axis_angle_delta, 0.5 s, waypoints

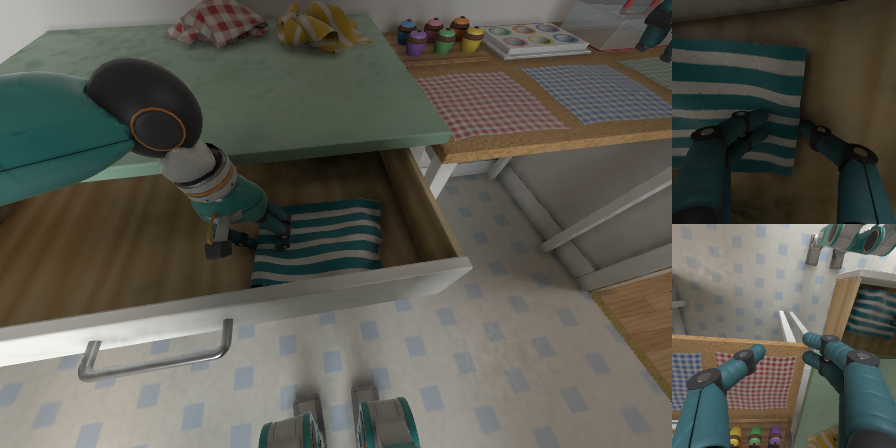R 382 -373 953, 0 9 -100, -17 98 8, 40, tips 0 -29 145, 12 28 147, -12 28 147. L 376 83 692, 1 -13 -99, 10 99 -13, 33, tips 0 25 145, 12 -25 146, -12 -25 146. Base. Head -9 57. Camera 177 -10 1030, 54 -8 -84, -15 -99 0

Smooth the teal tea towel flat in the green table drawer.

right position: 0.1 0.0 0.0; rotation: 0.71 -0.12 0.70 0.5; gripper: 4.1; thumb: 0.0 0.0 0.0; index: 0.0 0.0 0.0; middle: 0.0 0.0 0.0
left position: 0.0 -0.1 -0.5; rotation: 1.00 -0.02 0.00 6.4; gripper: 3.4; thumb: 0.0 0.1 0.1; index: 0.0 -0.1 0.0; middle: 0.0 0.0 0.0
base: 0.0 0.0 0.0
